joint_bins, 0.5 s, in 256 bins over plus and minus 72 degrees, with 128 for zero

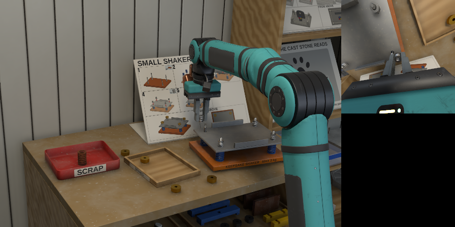R joints 26 15 83 1 82 1, 739 -319 127, 0 0 -100, 45 89 0, 17. Camera -315 905 762, 65 -67 -36, -71 -71 3

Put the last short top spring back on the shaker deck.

129 128 129 128 127 127 0
